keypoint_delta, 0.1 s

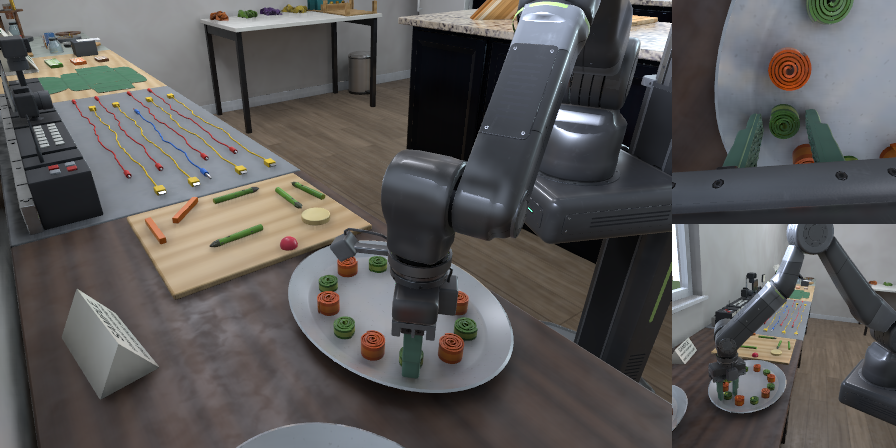R 86 438 452, 0 100 0, 20 0 98, 41. Camera 461, -1 49 87, 100 2 0

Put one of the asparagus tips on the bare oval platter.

R499493500
